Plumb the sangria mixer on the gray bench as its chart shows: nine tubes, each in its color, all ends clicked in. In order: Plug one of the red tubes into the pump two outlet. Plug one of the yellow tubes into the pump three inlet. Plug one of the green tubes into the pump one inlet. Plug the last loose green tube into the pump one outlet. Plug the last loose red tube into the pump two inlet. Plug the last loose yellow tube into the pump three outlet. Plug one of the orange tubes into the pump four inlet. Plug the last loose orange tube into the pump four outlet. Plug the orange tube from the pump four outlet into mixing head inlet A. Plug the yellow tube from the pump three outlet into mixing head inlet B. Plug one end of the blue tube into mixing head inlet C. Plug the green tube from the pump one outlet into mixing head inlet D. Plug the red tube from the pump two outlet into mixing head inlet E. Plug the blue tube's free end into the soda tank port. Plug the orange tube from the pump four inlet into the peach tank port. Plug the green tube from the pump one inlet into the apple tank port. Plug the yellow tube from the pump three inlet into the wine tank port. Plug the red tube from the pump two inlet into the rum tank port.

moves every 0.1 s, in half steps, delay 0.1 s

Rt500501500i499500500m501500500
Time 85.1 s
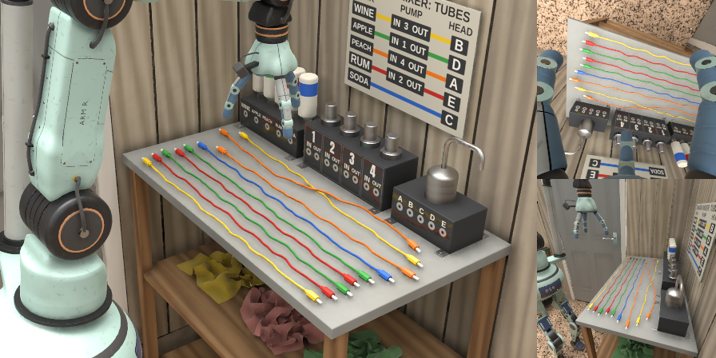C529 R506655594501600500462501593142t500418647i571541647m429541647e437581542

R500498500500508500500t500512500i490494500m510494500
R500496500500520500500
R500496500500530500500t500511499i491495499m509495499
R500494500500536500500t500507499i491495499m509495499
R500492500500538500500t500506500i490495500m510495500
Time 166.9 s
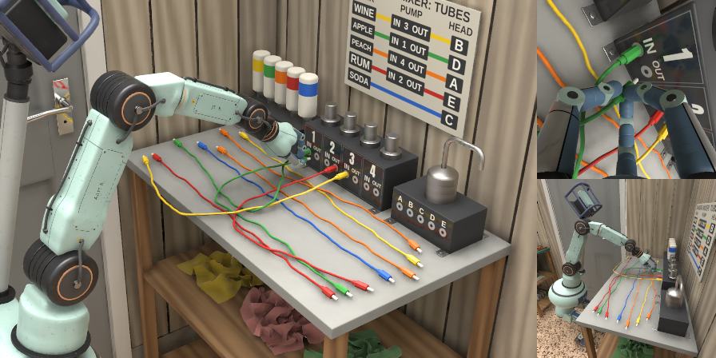C529 R527732701553569549584465459007t500486646i505503642m487508646e432657616

Rt500505498i502501501m505494497
R500500500
hold
Rt500503499i502501501m503496498
R500500502
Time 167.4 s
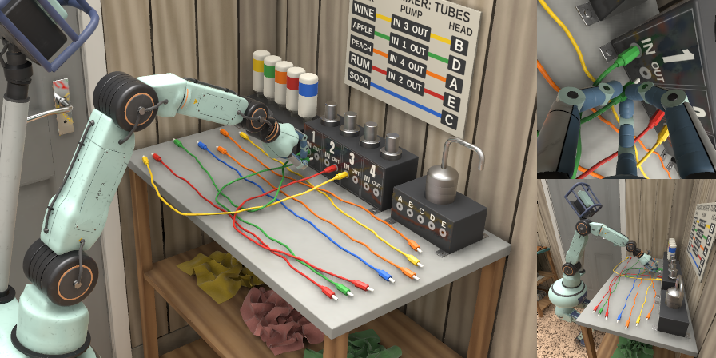C529 R528732702554569548583464458008t500486646i506504643m487508646e433658617

R508500506501498498500
R517500510505494497500
R518500508513496503500
R513502505519500512500
R511500502524500517500
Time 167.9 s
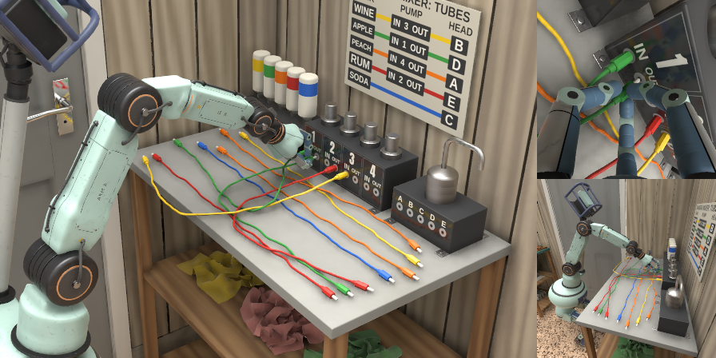C529 R531732704552567553585468457010t500485646i508504644m486508647e435659618

R509500502522498513500
R505498505502500500500t500504498
R502500508481500488500
R500500508471500480500i499499499m505496497
R502500508470500478500t500505497i497498498m507495496
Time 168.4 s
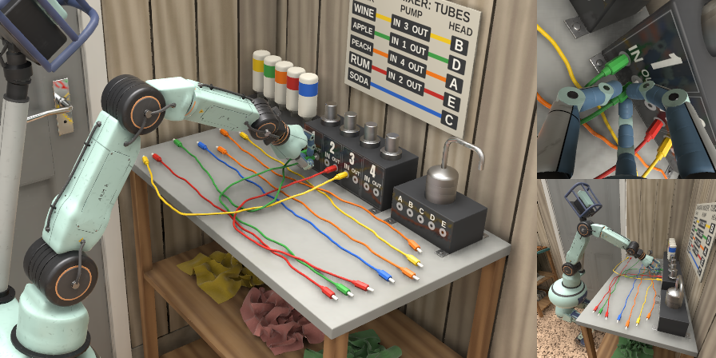C529 R532733705551567554585469458010t500486646i508504644m485507646e437660619

R502500508470500476500t500506497i496498498m509495496
R502500508470500478500t500507497i496498498m509495496
R505500505490502492500i496498498m510495495
R507500503514502509500t500507497
R508500500522500515500
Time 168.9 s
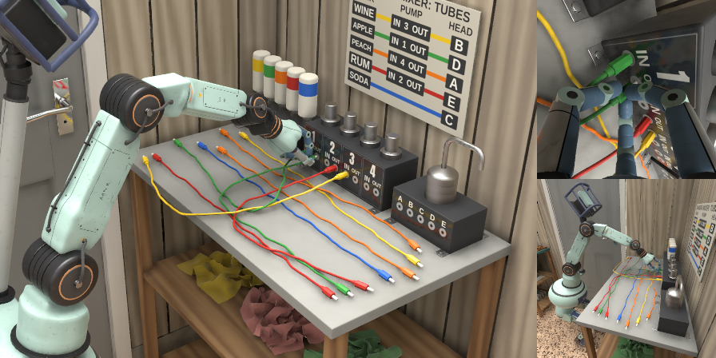C529 R532732705560568542580452464008t500486646i506503643m486507646e436661622

R506500501519500512500
R504500501512500507500
hold
hold
hold
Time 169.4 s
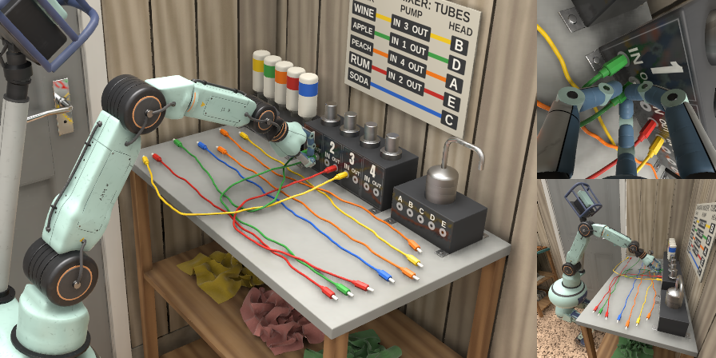C529 R533732705554567550583463459008t500486646i506503643m487507646e437661620

R500500500t500504498i498499499m506497498
Rt500501500i499500500m501499500
R498500499500502500500t500498500i502501500m498501500
R493502497500506500500
R488502493500510502500
R483500490499514502500
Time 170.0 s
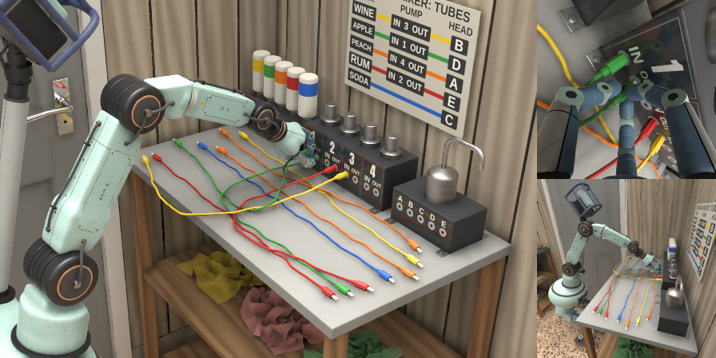C529 R532732705556567549583463458011t500484646i507504643m485509646e436660620

R483500490499516502500i502501501
R485500489498514500500t500499500i505503502
R490500494500508500500t500498501i506504503m500500501
R498498499500504500500i506504503
hold
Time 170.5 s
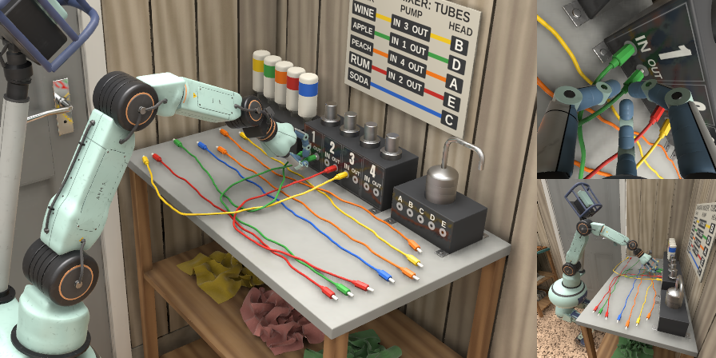C529 R528732702560568542578463449014t500483646i510505644m485508646e433658619

Ri503502501
Rm500501500
Rt500505500i496498500m505498500
Ri496498500
R498500499t500505500m505497500
Rt500505500i496498500m505497500
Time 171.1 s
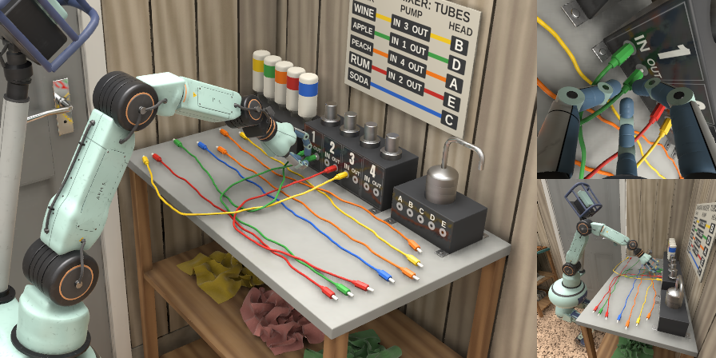C529 R528732702560568542577463448016t500484647i514508646m486508647e433659619

Rt500505500i496498500m505497500
Rt500505500i496498500m505497500
Rt500505500i496497500m505497499
Rt500506500i496497500m506496499
Rt500506499i496497500m506496499
